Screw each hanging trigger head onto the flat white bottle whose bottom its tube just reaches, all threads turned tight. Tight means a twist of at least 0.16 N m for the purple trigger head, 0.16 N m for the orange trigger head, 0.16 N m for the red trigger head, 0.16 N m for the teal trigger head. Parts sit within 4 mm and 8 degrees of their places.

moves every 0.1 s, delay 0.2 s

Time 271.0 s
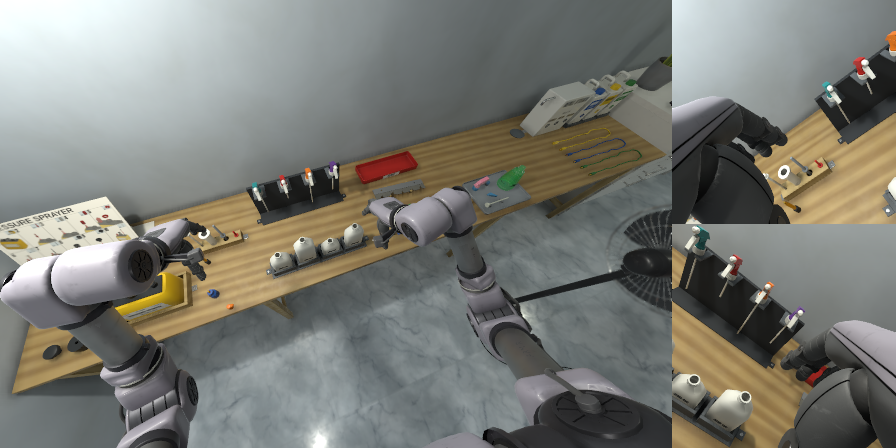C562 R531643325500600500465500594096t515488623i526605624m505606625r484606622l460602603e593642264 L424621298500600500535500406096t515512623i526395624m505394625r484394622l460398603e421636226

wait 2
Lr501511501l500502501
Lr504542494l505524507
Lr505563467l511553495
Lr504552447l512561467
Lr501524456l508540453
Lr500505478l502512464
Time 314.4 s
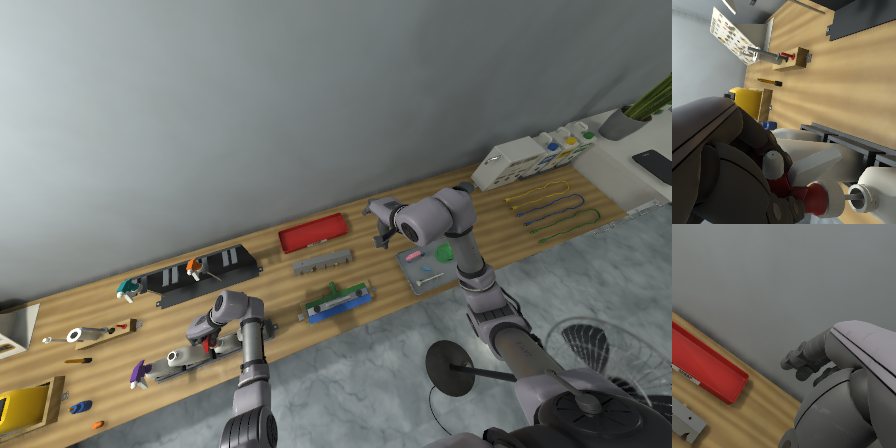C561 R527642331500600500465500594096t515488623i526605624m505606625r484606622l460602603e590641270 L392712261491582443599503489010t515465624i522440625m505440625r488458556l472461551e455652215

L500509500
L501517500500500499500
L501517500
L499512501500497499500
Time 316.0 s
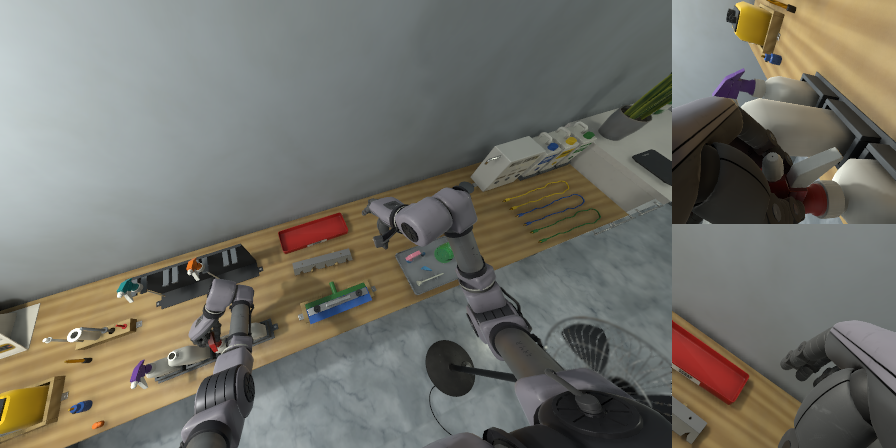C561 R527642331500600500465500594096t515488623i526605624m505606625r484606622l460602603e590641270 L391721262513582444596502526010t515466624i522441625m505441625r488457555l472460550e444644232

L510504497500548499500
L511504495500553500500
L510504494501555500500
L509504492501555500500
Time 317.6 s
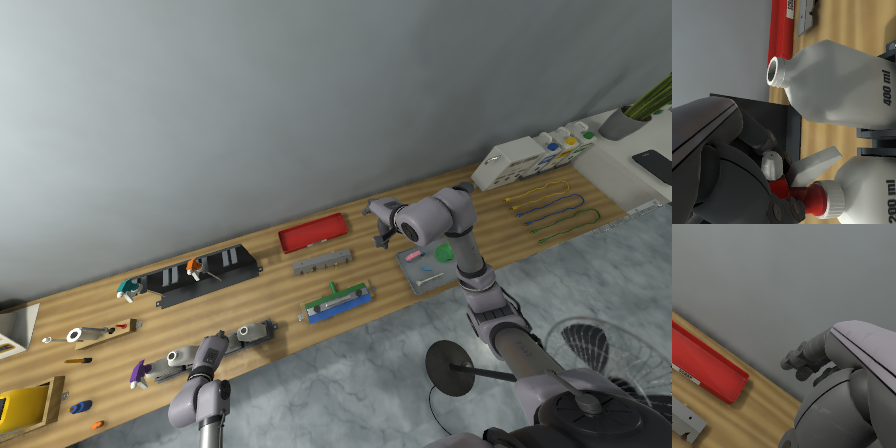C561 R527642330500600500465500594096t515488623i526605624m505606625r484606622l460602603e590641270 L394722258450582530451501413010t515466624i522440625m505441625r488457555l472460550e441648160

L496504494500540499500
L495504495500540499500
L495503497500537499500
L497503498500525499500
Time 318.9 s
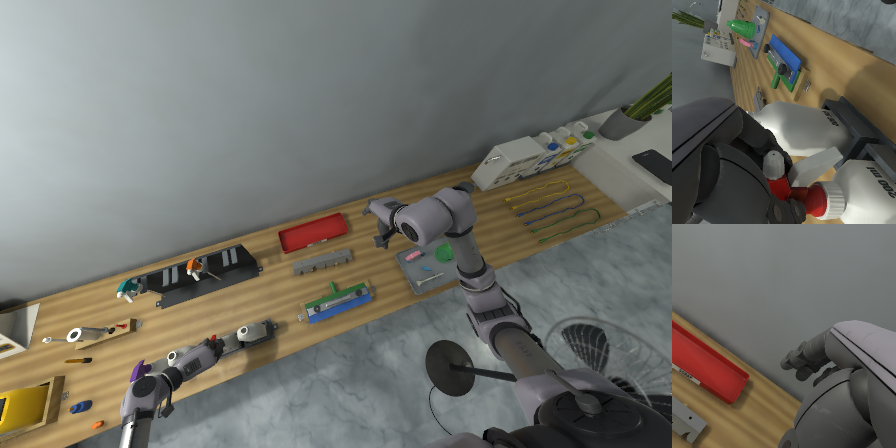C561 R527642331500600500465500594096t515488623i526605624m505606625r484606622l460602603e590641270 L393722256485585551405502469014t515468625i522439625m505440626r488457555l472460550e415641168

L497476512472492490500t500501500i500498500m500498500
L497472513469484488500t500506500i501493500m500494500r500501503l500501502
L497477510474472488500t500510500i501491500m500491500r500502506l500501504
L497486507482460489500t500508500i501493500r500502508l500501505
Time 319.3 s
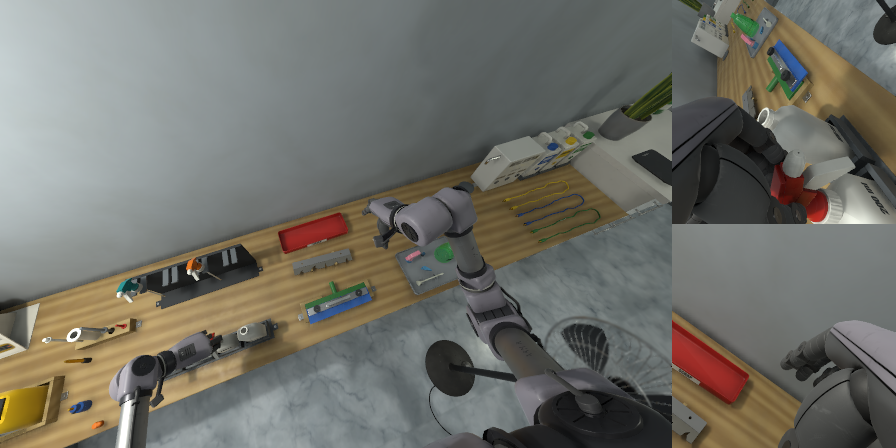C561 R527642331500600500465500594096t515488623i526605624m505606625r484606622l460602603e590641270 L392714259493598518410502457019t515470624i522436625m505437626r488457556l472460551e413642179

L497495501491451493500t500504500i500498500m500496500r500502506l500501505
L497499499497446497500t501500500r500501505l500501504
L499501498500444500500t500499500l500501504
L499500498501442500500
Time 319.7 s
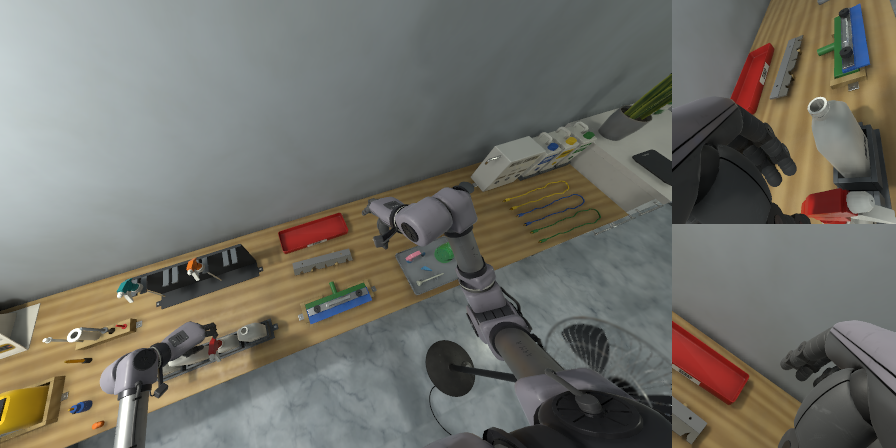C561 R527642330500600500465500594096t515488623i526605624m505606625r484606622l460602603e590641270 L391710260500600499453499412032t515477624i523430625m505430626r489460564l473461557e415642172

L500500498501443501500l500501502
L500500498501443501500
L501500498501443501500
L501500498500443502500
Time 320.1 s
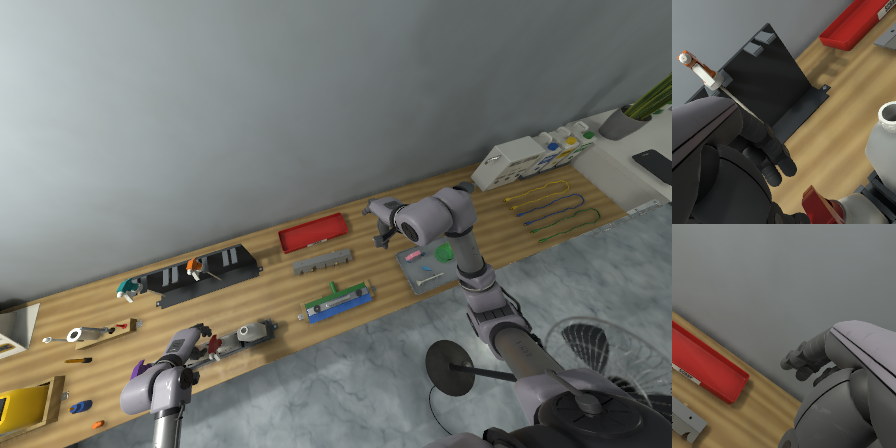C561 R527642330500600500465500594096t515488623i526605624m505606625r484606622l460602603e590641270 L390710259501600499530499405031t515476624i522430625m505430626r489460566l473462560e433647165

L501500497499444502500
L502500498499443501500
L502500498500443501500
L502501499499445501500
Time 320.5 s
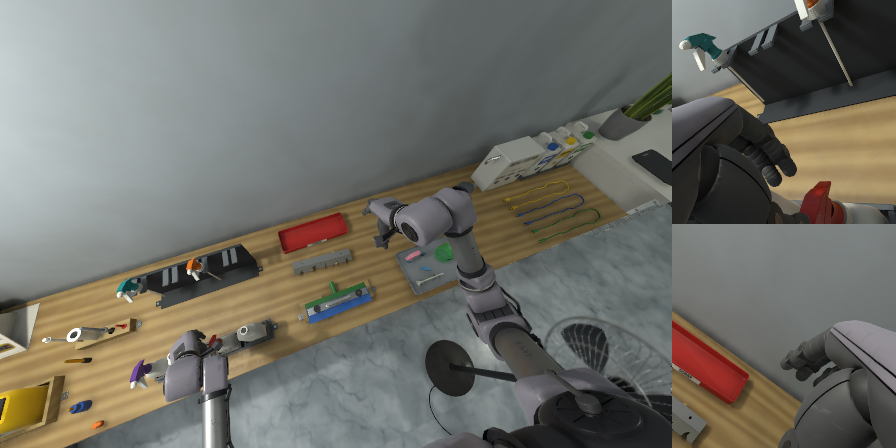C561 R527642331500600500465500594096t515488623i526605624m505606625r484606622l460602603e590641270 L391710258501600500590499456031t515476624i522430625m505430626r489460566l473463560e451654176

L503501499499448501500
L503500500499456501500
L502500499499474501500
hold
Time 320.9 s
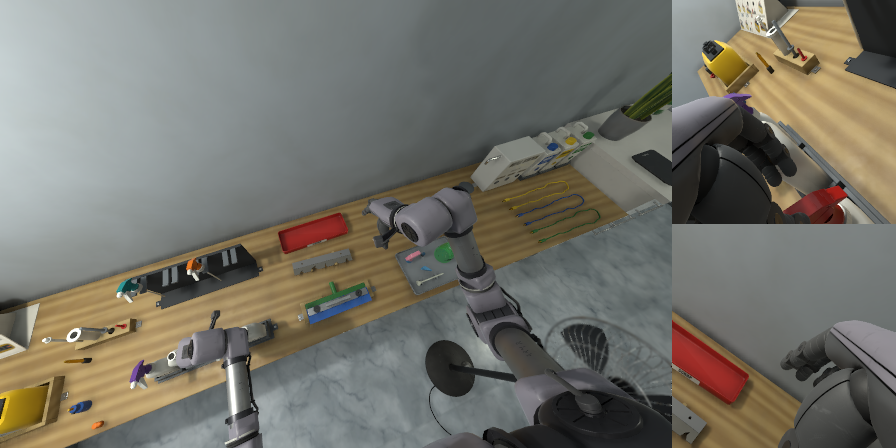C561 R527642331500600500465500594096t515488623i526605624m505606625r484606622l460602603e590641270 L391710257500600501597500526031t515476624i522430625m505430626r489460566l473463560e456655192

hold
hold
L500513501500498499500t500498500i500501500m500502500
L499525501500497499500t500495500i500504500m500506500
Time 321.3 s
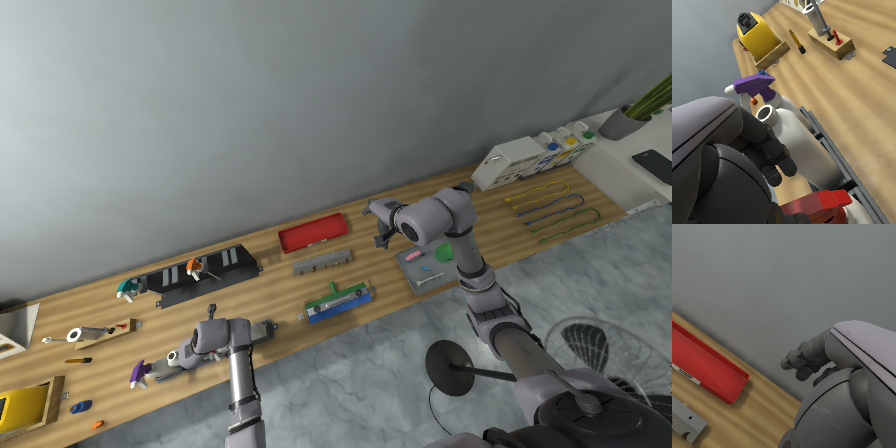C561 R527642331500600500465500594096t515488623i526605624m505606625r484606622l460602603e590641270 L392710257500600500594500534031t515476624i522430625m505430626r489460566l473463560e456655195

L499527501
L500520501t500495500i500504500m500506500
L501511500t500496500i500504500m500506500
L501506499t500496500i500504500m500506500
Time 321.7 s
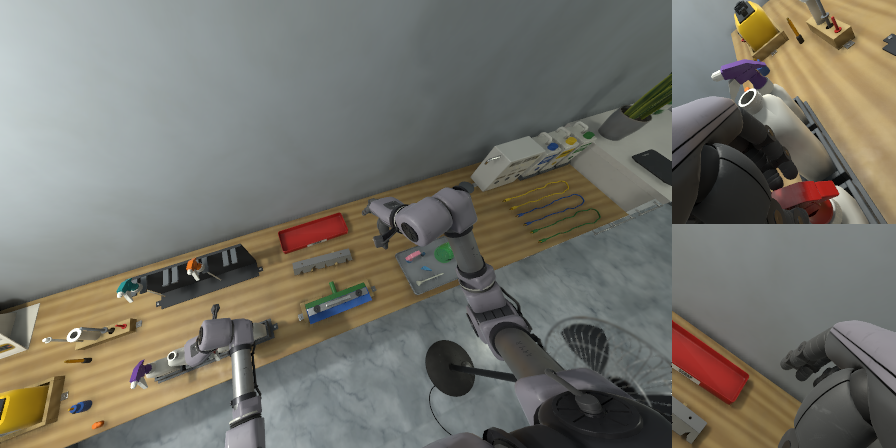C561 R527642331500600500465500594096t515488623i526605624m505606625r484606622l460602603e590641270 L391719258500600500593500536022t515472624i522434625m505436626r489460566l473463560e455655197

L500503500t500496500i500505500m500506500
L500503500t500501500i500505500m500506499
L500502500i500505500m500500499
L500502499500502500500i500505500
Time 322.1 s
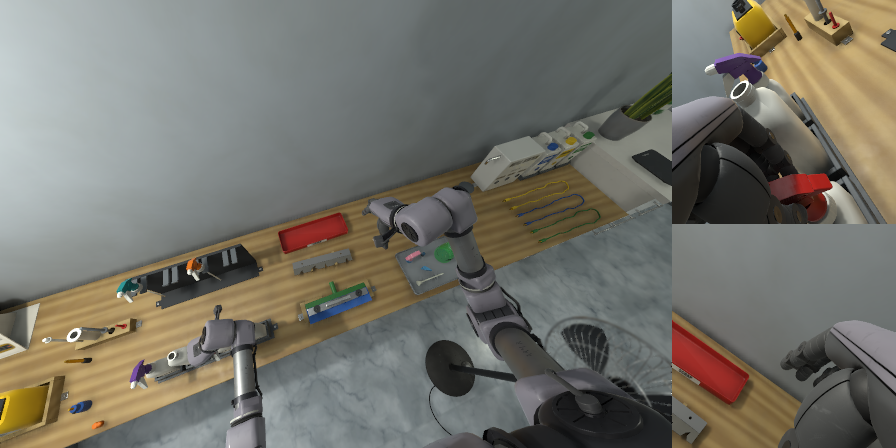C561 R527642331500600500465500594096t515488623i526605624m505606625r484606622l460602603e590641270 L392721258500600500593500536014t515470625i522440625m505441626r489460566l473463560e455655198

L500502500500512500500t500499500i500505500
L499501500500525500500t501490498i500503499m500505499l500500499
L499502500500542499500t502475491i499510495m500512495r500499498l500500498
L499502500500554499500t504463483i499516492m500517491r500500497l500500497
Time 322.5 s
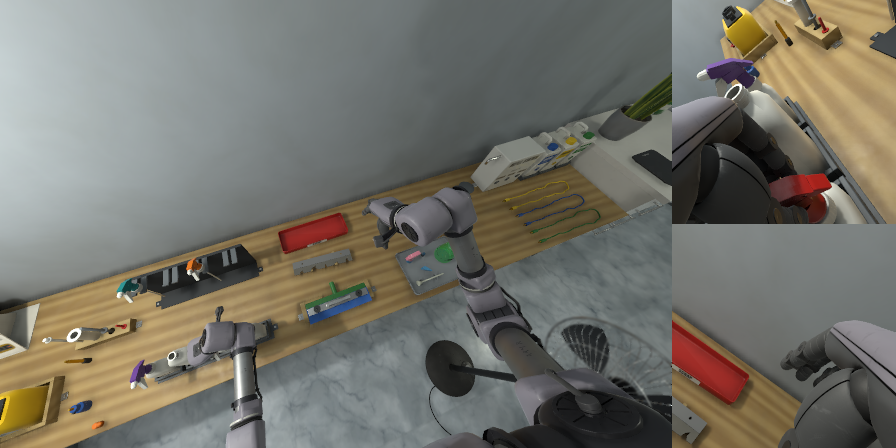C561 R527642331500600500465500594096t515488623i526605624m505606625r484606622l460602603e590641270 L391722258500600500598500520014t515471625i521443626m505441625r489460566l473463560e456655194

L498501501501560500500t505462482i498520491m500517491
L498500502501561500500r500500497l500500497
L499500502501560500500r500500497
L500500502501556500500t504463482l500500498
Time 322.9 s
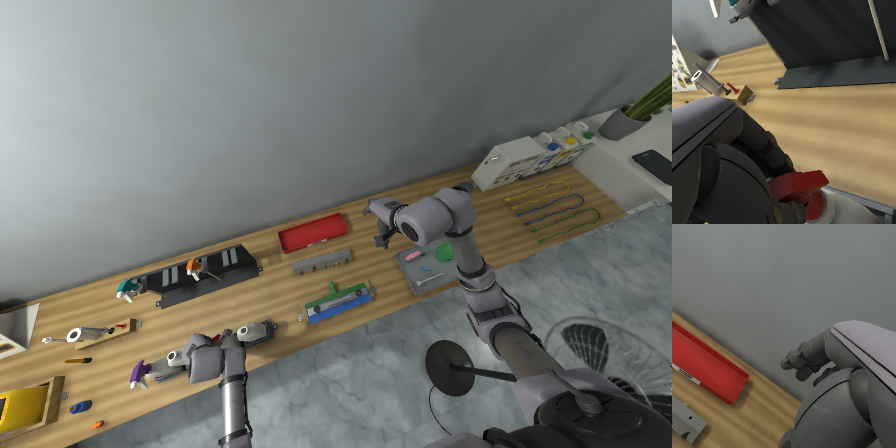C561 R527642330500600500465500594096t515488623i526605624m505606625r484606622l460602603e590641270 L391722258501600499583498444010t515468624i521442625m505444624r489460562l473463556e450654177

L500500502502554499500r500500497l500500498
L500500502501554499500
L501501503501555499500i498520491r500499497l500499498
L502501503500556499500
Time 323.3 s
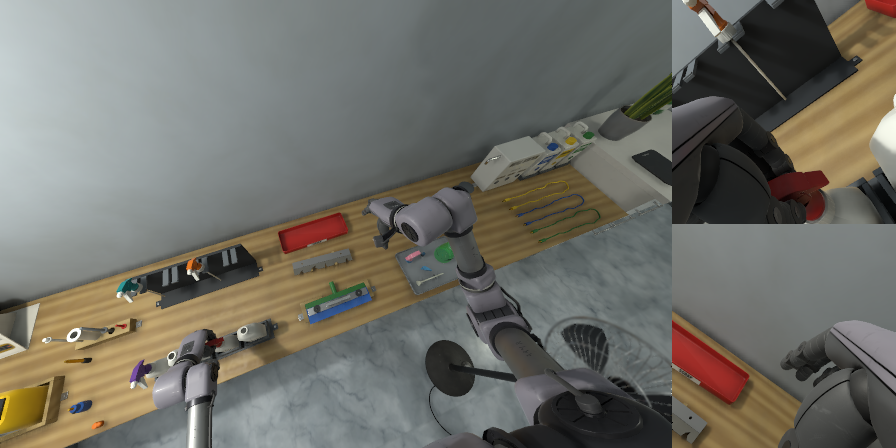C561 R527642330500600500465500594096t515488623i526605624m505606625r484606622l460602603e590641270 L391722259500600499520499402010t515468624i521442625m505444625r489460559l473463554e434649170

L502500502500559498500
L503500502500562498500r500499499l500499499
L503500502501559498500
L504500502501554498500
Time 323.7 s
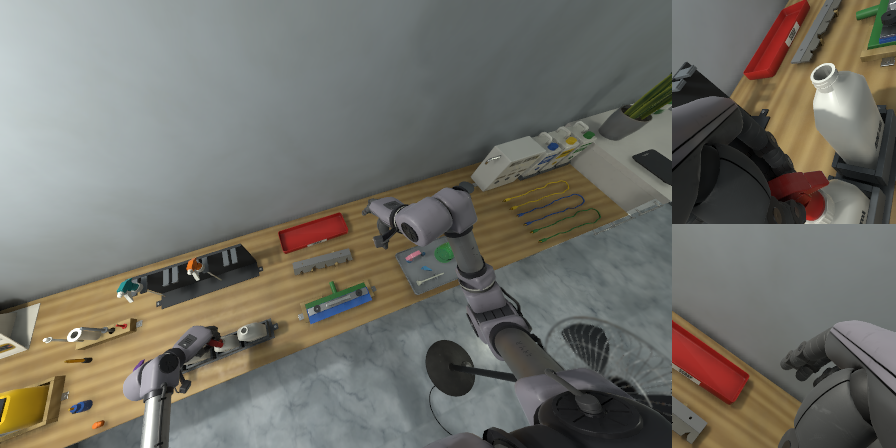C561 R527642330500600500465500594096t515488623i526605624m505606625r484606622l460602603e590641270 L391722260499600499443499418010t515468624i521442625m505444625r488459557l473462552e419645180

L503500501500540498500r500499499l500499499
L503500500499522499500
L501500500
L501500500499502500500
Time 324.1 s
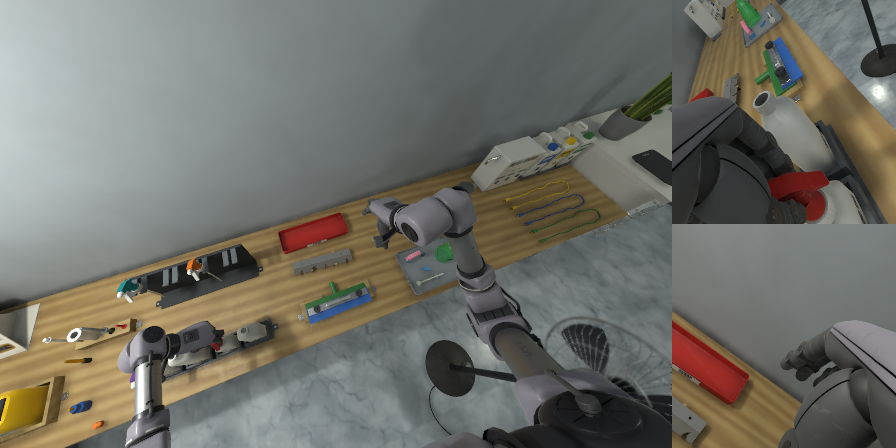C561 R527642331500600500465500594096t515488623i526605624m505606625r484606622l460602603e590641270 L392722260500600500408501462010t515468624i521442625m505443625r488457556l472460551e416645197

hold
hold
Lt503473490i499515494m500513494
L500499500t501492498i500504499m500504499
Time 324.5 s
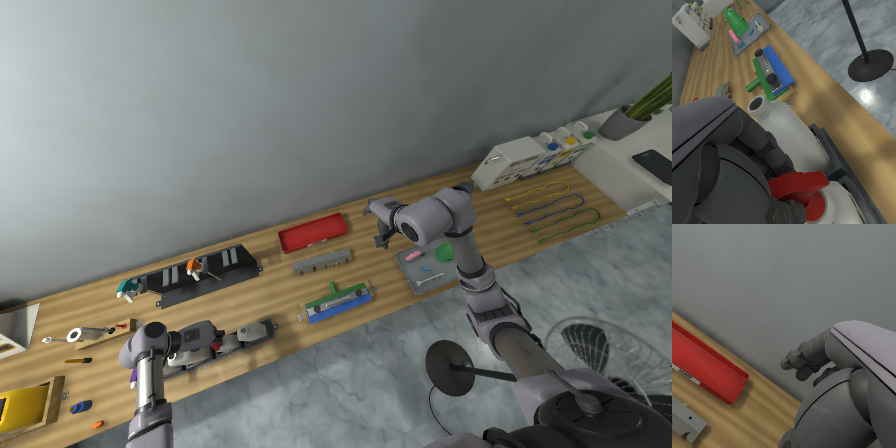C561 R527642331500600500465500594096t515488623i526605624m505606625r484606622l460602603e590641270 L392722260500600500407500463010t515468624i521442625m505443625r488457556l472460551e416645198

L500498499t500501500i500499500m500499500
L500496499
L500492498t500500499m500499499
L500486498500499500500t500500499i500499500
L500478497500493500500t500502500i500497500m500497500
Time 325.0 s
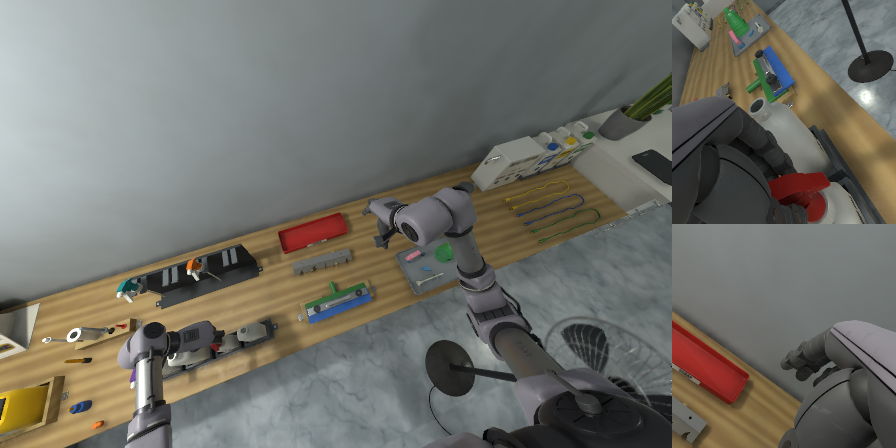C561 R527642331500600500465500594096t515488623i526605624m505606625r484606622l460602603e590641270 L393720260500600500407500463015t515471624i522440626m505442625r488457556l472460551e416645196

L500474496500485500500t500505500i501492500m500491500r500501503l500501503
L501480497500472500500t500508500i501490499m500489500r500502506l501502505
L502489499500461500500t500505500i501493500r500502508l501502506
L502496501500452499500t500502500r500502506l500501505
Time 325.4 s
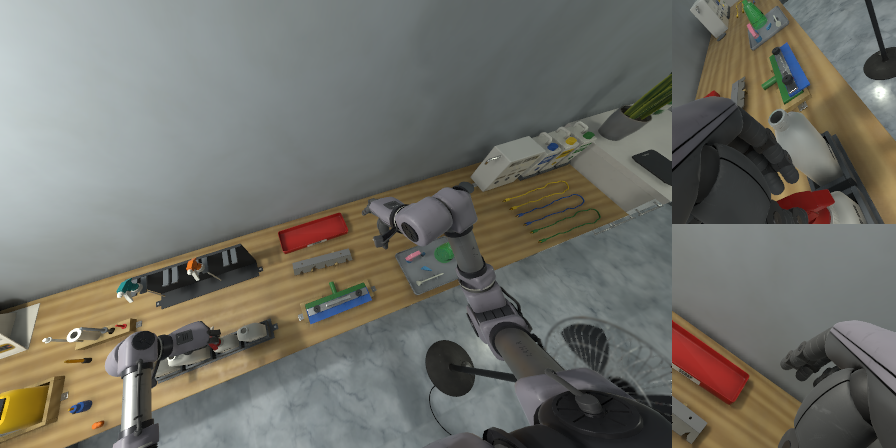C561 R527642331500600500465500594096t515488623i526605624m505606625r484606622l460602603e590641270 L393711259500600499417499444026t515475624i522434625m505434625r488458558l473461554e413643183

L501499502500446500500t500499500r500501504
L500501502500444500500r500500503l500500502
L500501503501444501500
L498500503501444501500
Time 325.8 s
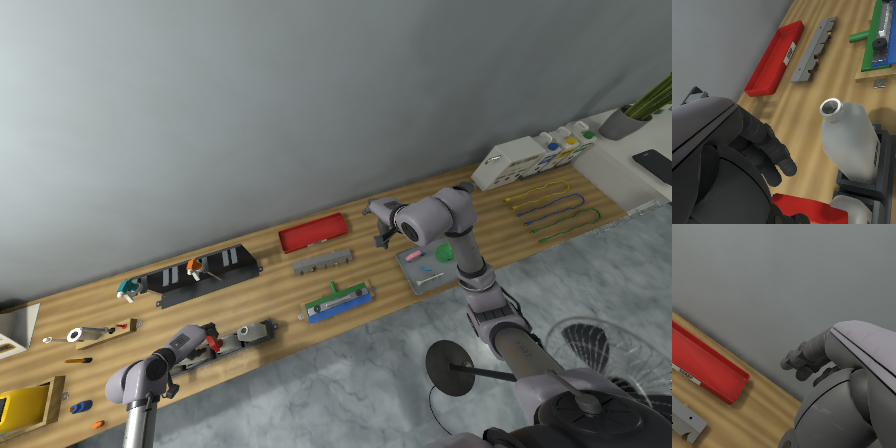C561 R527642330500600500465500594096t515488623i526605624m505606625r484606622l460602603e590641270 L393710259501600498475498403032t515477624i523430626m505430625r489460565l473462559e420643167

L498500503500444501500
L498501502500443501500
L498501502499442502500
L498501502499442502500
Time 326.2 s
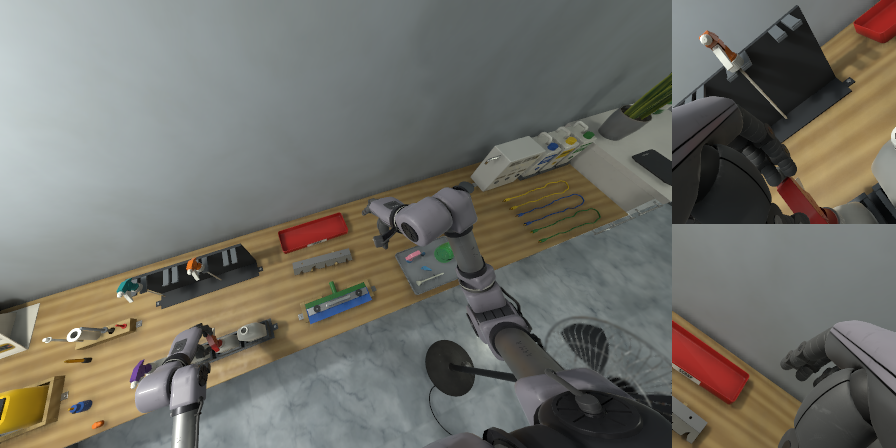C561 R527642331500600500465500594096t515488623i526605624m505606625r484606622l460602603e590641270 L392710260502600500551498414031t515476624i523430626m505430625r489460566l473462559e440650168

L498501502499443502500
L497501501499444501500
L497500500498444501500
L498500499498449501500
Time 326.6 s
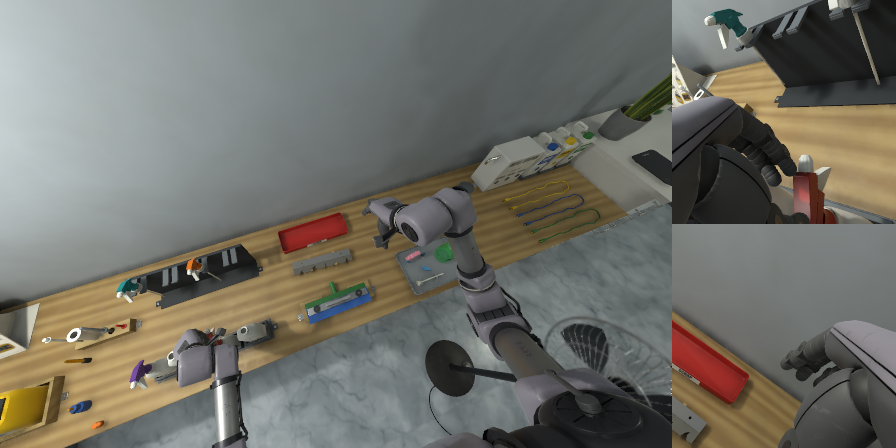C561 R527642330500600500465500594096t515488623i526605624m505606625r484606622l460602603e590641270 L391710260502600501597498477031t515476624i523430626m505430625r489460566l473462559e454655183

L499500499498456501500
L500501499498474501500
hold
L501500500499498500500
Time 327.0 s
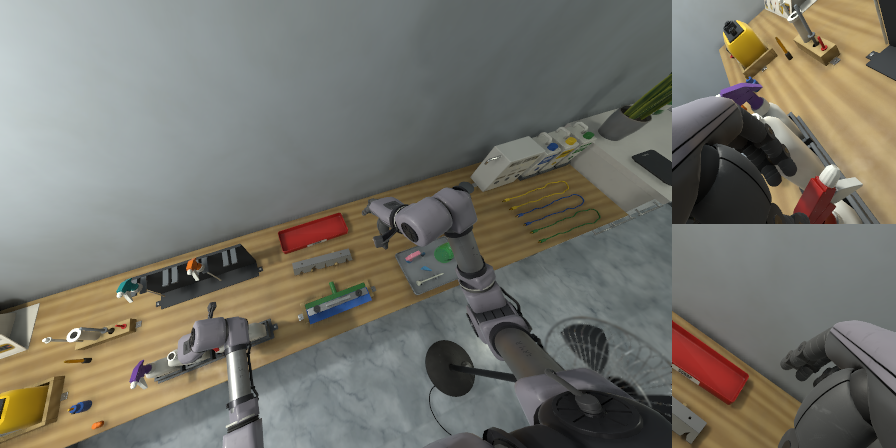C561 R527642331500600500465500594096t515488623i526605624m505606625r484606622l460602603e590641269 L390710260500600500594500535031t515476624i523430626m505430625r489460566l473462559e455655198

hold
hold
L500514500500492500500i500502500m500501501
L500527499500485500500t500496501i499506500m500504501
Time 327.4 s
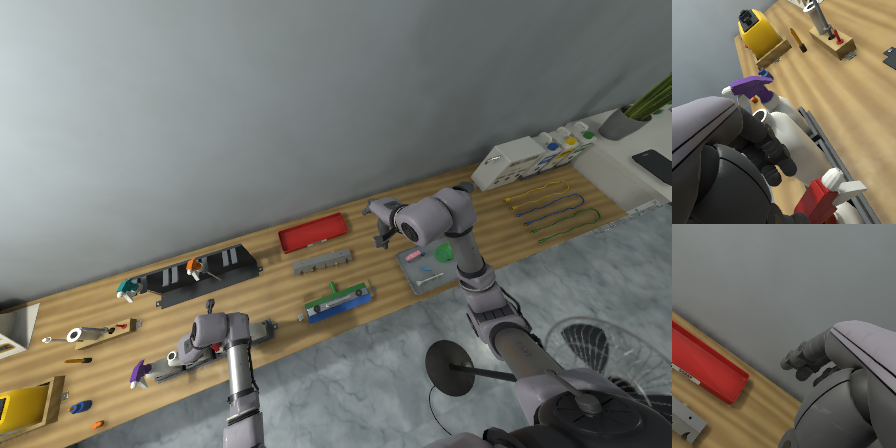C561 R527642331500600500465500594096t515488623i526605624m505606625r484606622l460602603e590641270 L390710260500600500593500537031t515476624i523430626m505430625r489460566l473462559e455655199

L501527499500488500500t500496500
L501520499t500496500i499506500m500506500
L500512499500499500500t500495500i499506500m500506500
L500506501i499506500m500506500
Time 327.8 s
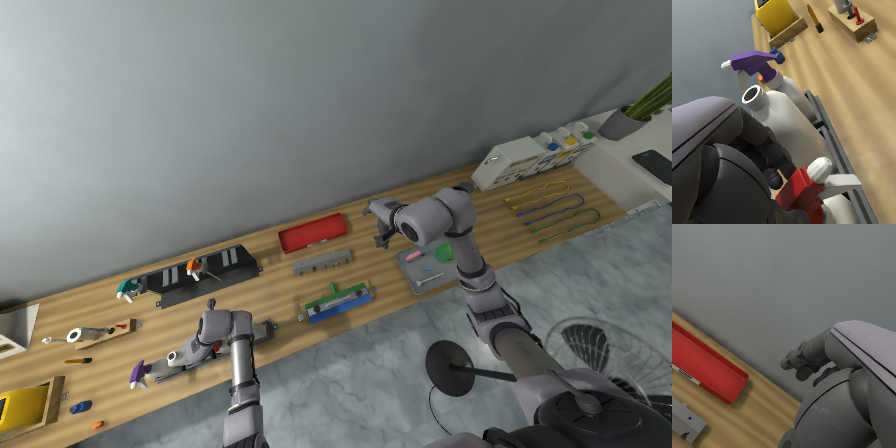C561 R527642331500600500465500594096t515488623i526605624m505606625r484606622l460602603e590641270 L391720259500600500587500550023t515473624i522436626m505434626r489460566l473462559e453654203

L499502501t500496500i499506499m500506499
L500502500t500495500i499506500m500506500
L500502499t501500500i500501500m500506500
L500503500500502500500t501493498i500504499m500503499
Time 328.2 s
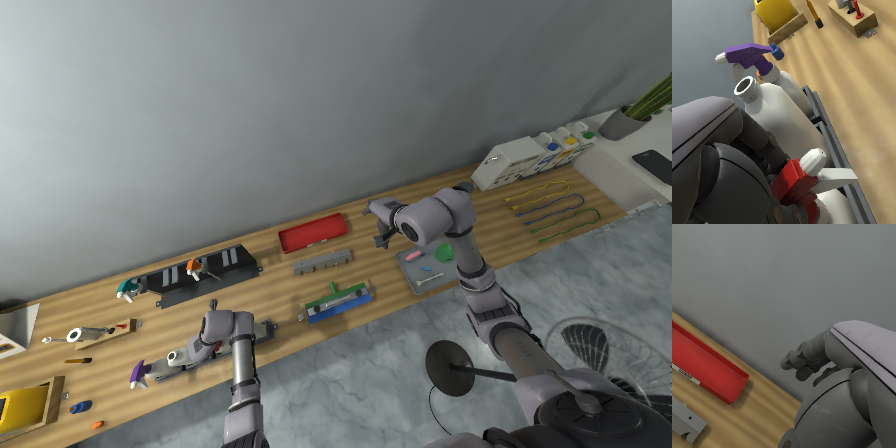C561 R527642331500600500465500594096t515488623i526605624m505606625r484606622l460602603e590641270 L391722260500600500587500550014t514470625i521442626m505441626r489460566l473462559e453654204

L501503500500512500500t503477492i499510495m500508495r500500498l500500498
L502502500500525500500t504464484i499517492m500514491r500500497
L503502500500542500500t505461481i498520491m500516490l500500497
L503502501500554500500m500517490r500500497
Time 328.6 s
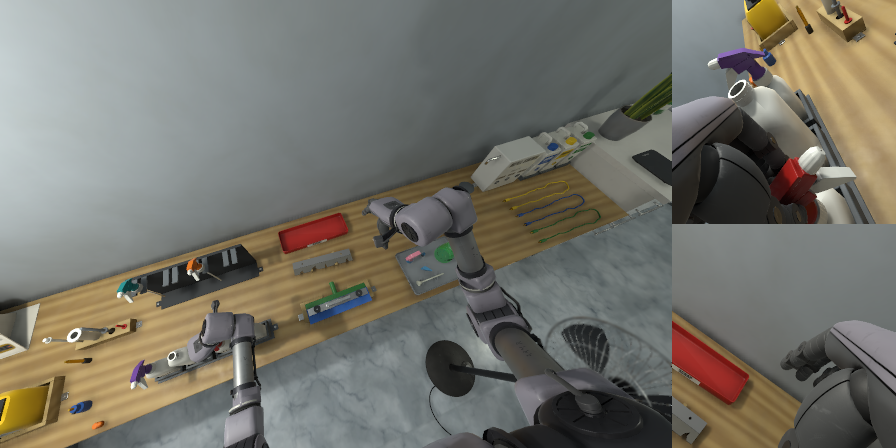C561 R527642331500600500465500594096t515488623i526605624m505606625r484606622l460602603e590641270 L391722260500600500594500535011t515468624i521442625m505442625r489460564l473462558e454655200

L504502500501561499500m500518490r500500497l500500498
L504502500501562499500l500500498
L504502499501560500500t505463482r500500497l500500498
L504502498501558500500
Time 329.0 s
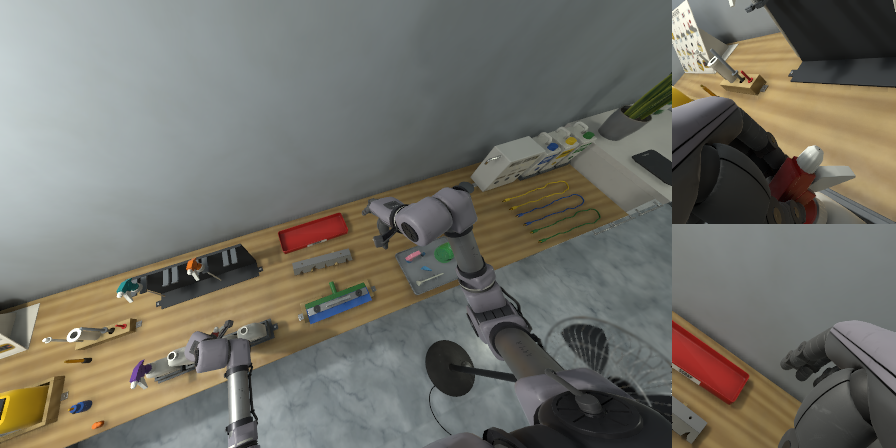C561 R527642330500600500465500594096t515488623i526605624m505606625r484606622l460602603e590641270 L392722261501600499590499457010t514468624i521443625m505442625r489460561l473462555e453655181

L503502497501556499500r500499497l500499498
L503502497500555499500
L502502497500555499500
L502502497500555499500r500499498l500499498
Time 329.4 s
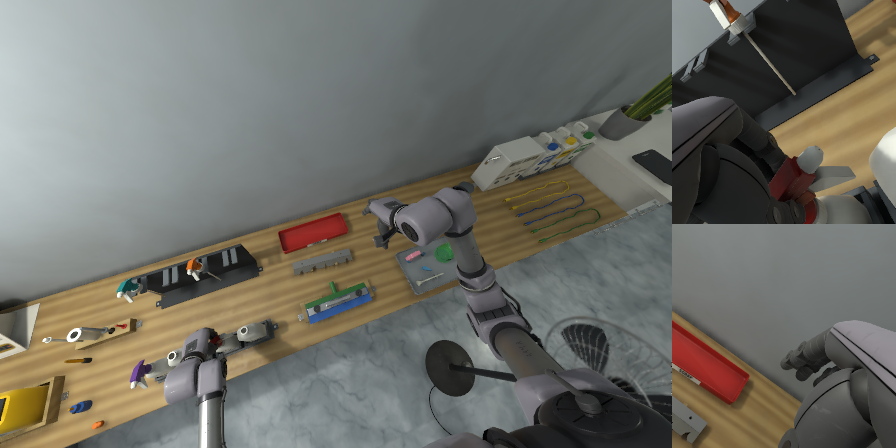C561 R527642331500600500465500594096t515488623i526605624m505606625r484606622l460602603e590641270 L393722260500600499532499405010t514468624i521443625m505442625r488459558l473462553e440651170

L502502497501557499500
L501502497500560499500
L500502497500561499500
L500501497500563499500
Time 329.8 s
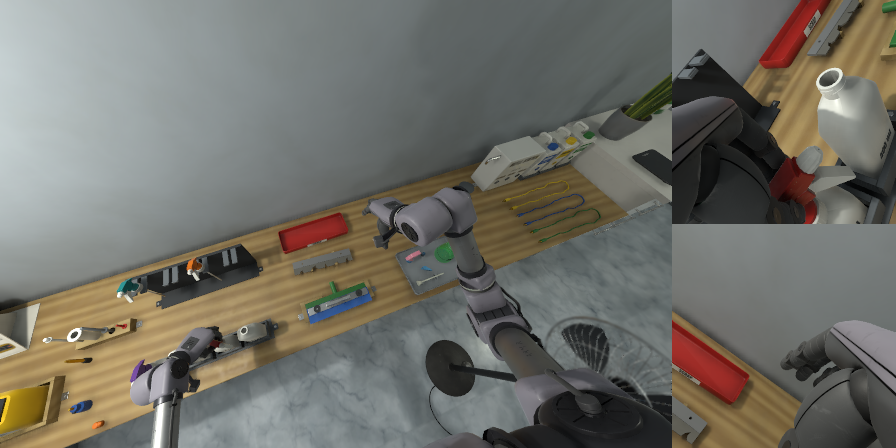C561 R527642330500600500465500594096t515488623i526605624m505606625r484606622l460602603e590641270 L393722259499600499456499410010t514468624i521443625m505442625r488458556l472461551e422646175

L500502497500564499500
L501502498499563499500
L501501499499558499500
L501501499499545499500i498522490m500516491r500499500l500499500
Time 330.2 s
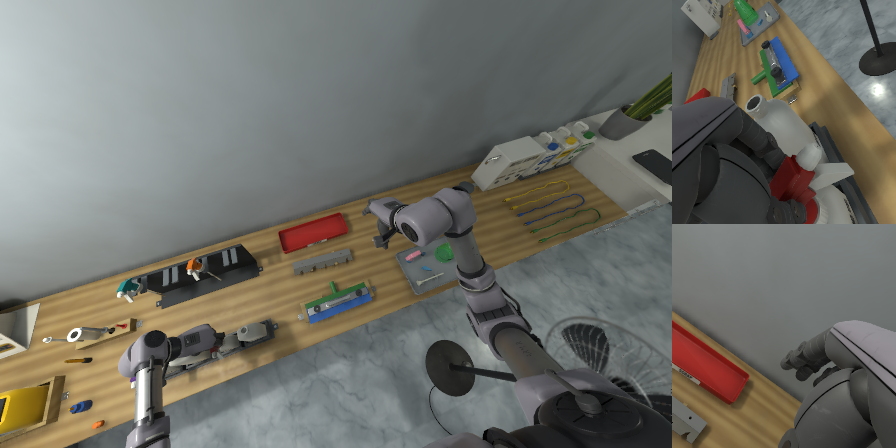C561 R527642331500600500465500594096t515488623i526605624m505606625r484606622l460602603e590641270 L393722258499600501403499477010t517468624i521442626m505443625r488458556l472461551e417645199

L501501499499531499500
L501501498499517500500t498463482i498524489m500511494
hold
hold
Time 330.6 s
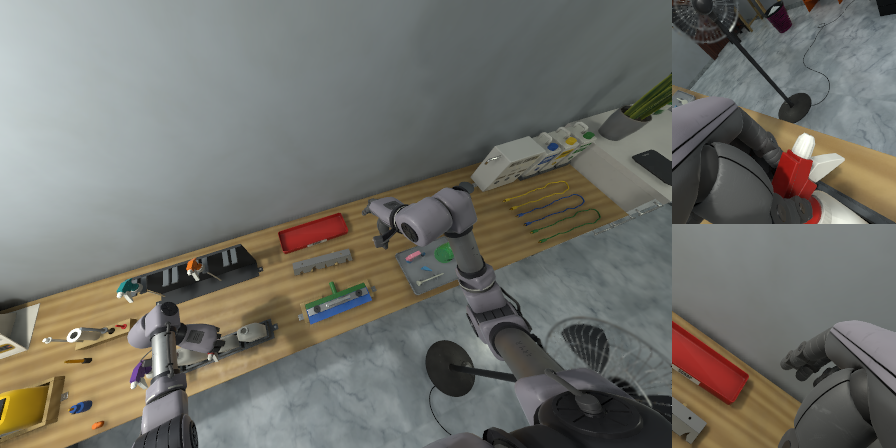C561 R527642331500600500465500594096t515488623i526605624m505606625r484606622l460602603e590641269 L393722258500600500403500523009t521468624i522441626m505447623r488457556l472460551e419644213

L501500499500497500500t497467485i498521491m500508495
L501500499500493500500t497486496i499509497m500504498
L501499498500491500500t500501500i500499500m500500499
L501498499500489500500m500500499
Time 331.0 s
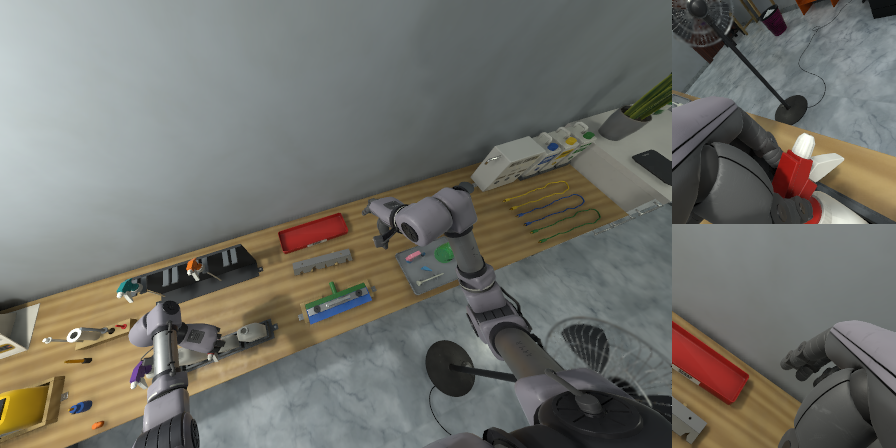C561 R527642330500600500465500594096t515488623i526605624m505606625r484606622l460602603e590641270 L393722258500600500402500518010t520468624i521441626m505447624r488457556l472460551e419644212

L501496499500485500500i500499500m500500499
L500493500500480500500t500500499i500499500m500499500
L499484500500479500500t500501500i500497500m500498500
L499473501501481500500t499505499i501493499m500492500r500501502l500501502
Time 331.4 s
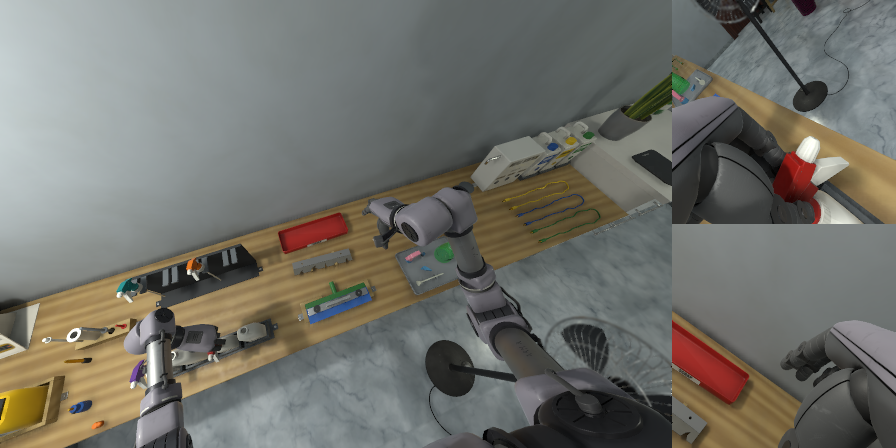C561 R527642331500600500465500594096t515488623i526605624m505606625r484606622l460602603e590641270 L393721257500600500400500497014t521471624i522439626m505445624r488457556l472460551e418645204

L498459503503488500500t496508500i501491500m500486501r500501505l500501504
L497450506505494500500t495510500i501490500m500483501r500501505l500501504
L494446516509497502500t496510500i501490500m500486501r500501505l500501505
L491448525511498503500t498508500i501491499m500490500r500501505l500501504
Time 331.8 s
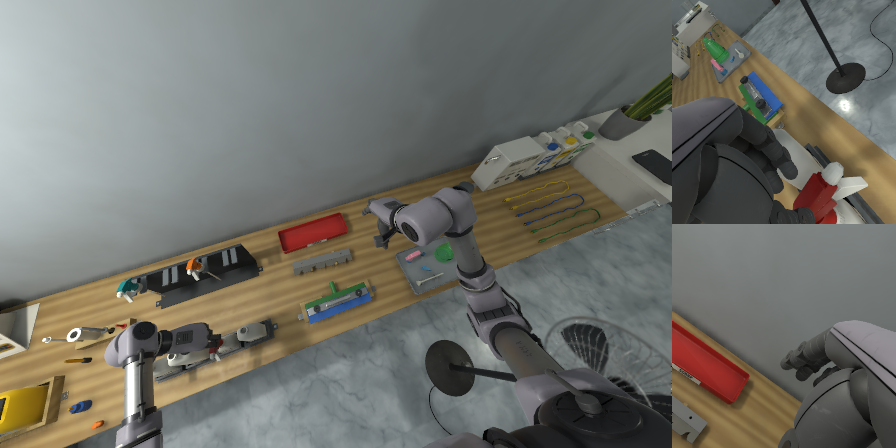C561 R527642331500600500465500594096t515488623i526605624m505606625r484606622l460602603e590641270 L393706259499600503402499478032t517478624i522430626m505431625r488458560l473461554e412643190

L487457537514497503500t499504500m500495500r500501504l500501504
L483466545516496503500i500497500r500501503
L481473550517496504500
L481477551516496505500
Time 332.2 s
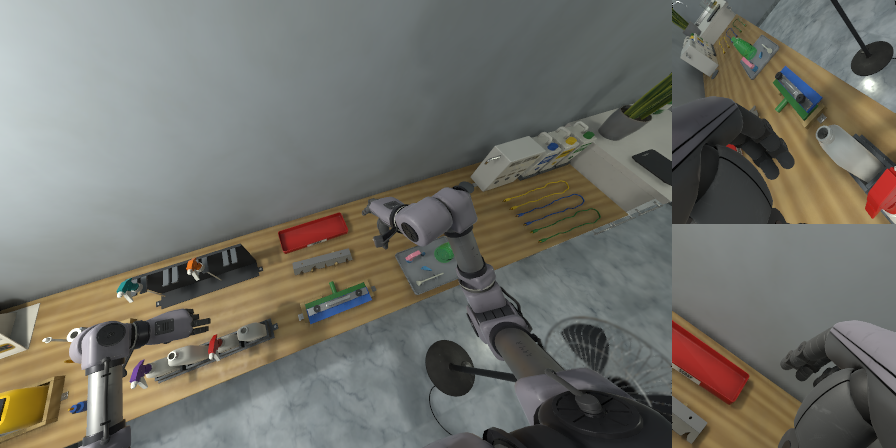C561 R527642331500600500465500594096t515488623i526605624m505606625r484606622l460602603e590641270 L387687273494598521404499473048t515485624i523422625m505422625r489459565l473462559e405638190

L481479554517496505500
L481481553517496505500
L483483547515496505500
L486486538512497504500
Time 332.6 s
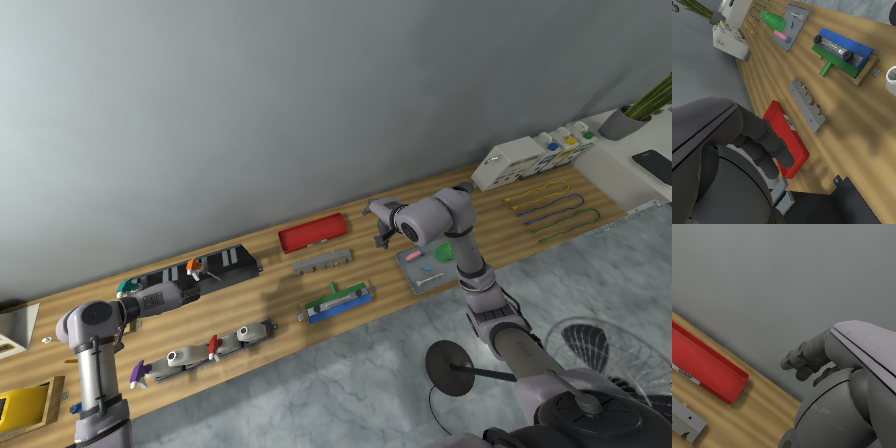C561 R527642331500600500465500594096t515488623i526605624m505606625r484606622l460602603e590641270 L379678296486589542405500468049t515485624i523421625m505422625r489460566l473462559e405637203

L492492523508498503500
hold
L500501500
hold
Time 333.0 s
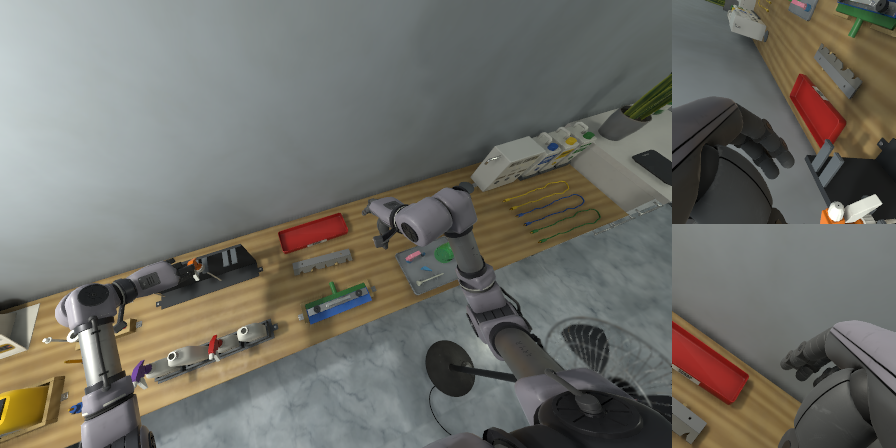C561 R527642330500600500465500594096t515488623i526605624m505606625r484606622l460602603e590641269 L375674306481583552406500465049t515485624i523421625m505422625r489460566l473462559e405636209

L499502501t500498500i500502500m500501500
L497513508t500494500i500505500m500504500
L494526516
L493534522t500495500i500505500m500504500
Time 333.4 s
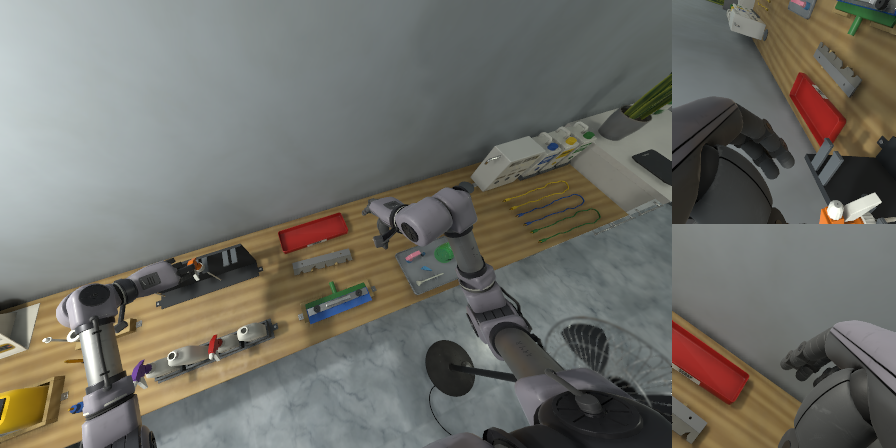C561 R527642330500600500465500594096t515488623i526605624m505606625r484606622l460602603e590641270 L375676307481583552406500465045t515483624i523423626m505423625r489460566l473462559e406636211

L492536523t500496500i499505500m500504501
L493533520t500497500i499505500m500504501
L494526516500500501500t500497500i499506500m500504500
L496518511t500496500i499506500m500506500
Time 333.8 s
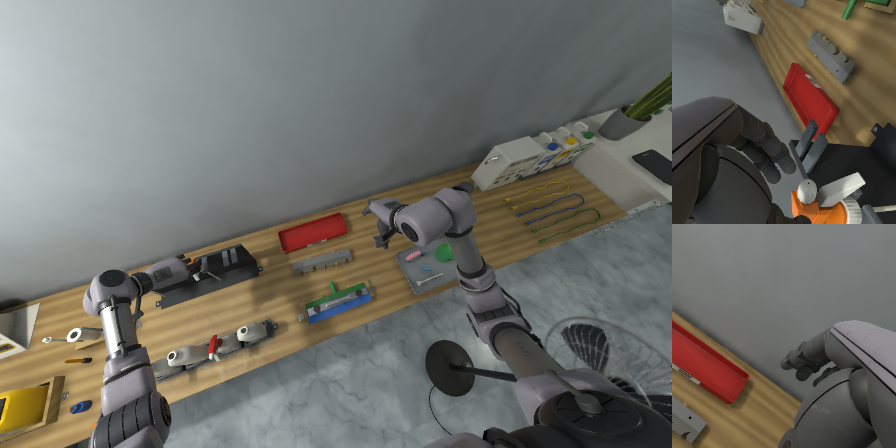C561 R527642331500600500465500594096t515488623i526605624m505606625r484606622l460602603e590641270 L372690317481583552406501465034t515478624i523430626m505428626r489460566l473462559e409631227

L497511507t500496500i499506500m500506500
Lt500496500i499506500m500505500
L499502501t500496500i499506500m500506500
L500501500t500496500i499506500m500506500
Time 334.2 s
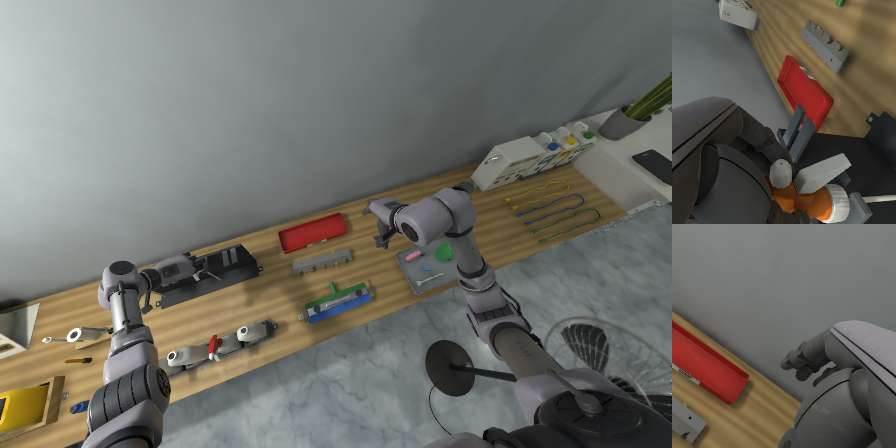C561 R527642331500600500465500594096t515488623i526605624m505606625r484606622l460602603e590641270 L370695320481583552406500466023t515474624i522437626m505435626r489460566l473462559e408625236

Lt500496500i499506500m500505500
Lt500495500i499506500m500506500
Lt499500500i500502500m500506500
Li500501499m500506500
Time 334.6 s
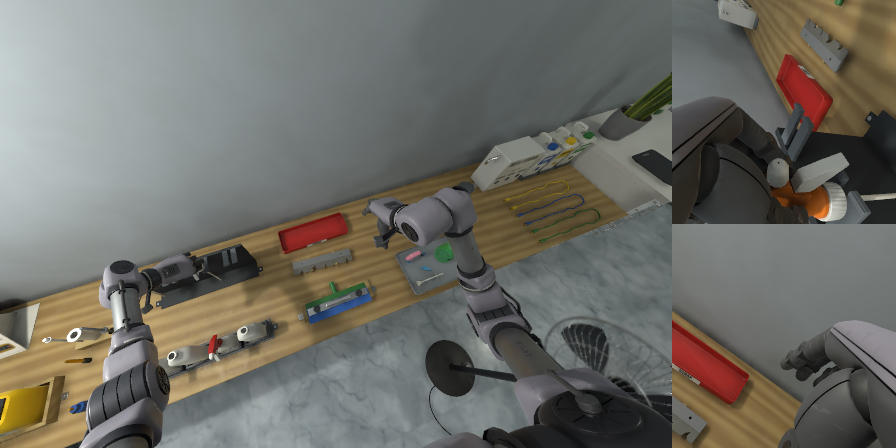C561 R527642331500600500465500594096t515488623i526605624m505606625r484606622l460602603e590641270 L370696320481583552406500465014t515471625i521442626m505441626r489460566l473462559e408625236

L500496499t501484495i499510496m500506496r500500499l500500499
L501492497t504468488i499516494m500511493r500500497l500500497
L504491486t505458480i498521491m500516490
L509494473i498521490m500516490r500500497
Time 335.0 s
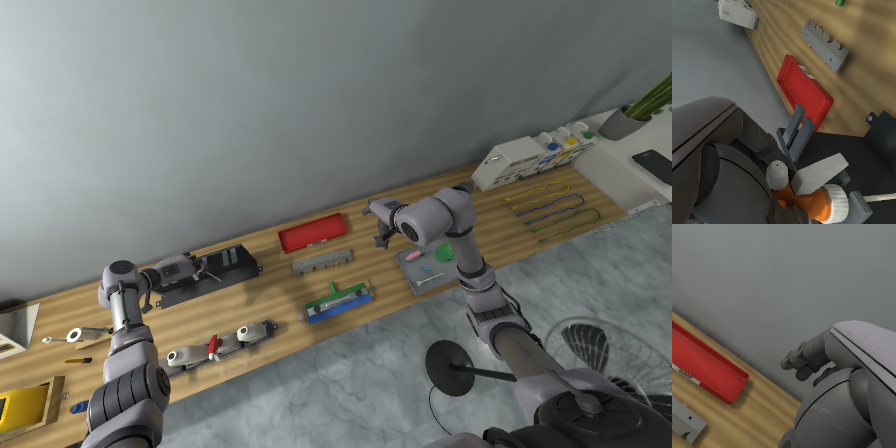C561 R527642331500600500465500594096t515488623i526605624m505606625r484606622l460602603e590641270 L370694320481583552406500465011t515470624i521444626m505444625r489460565l473462558e408627234

L515495458t505461481i498523489m500517490r500500497l500500498
L519493449l500500498
L518493452t506462482r500500497l500500498
L516494460r500499497l500499498
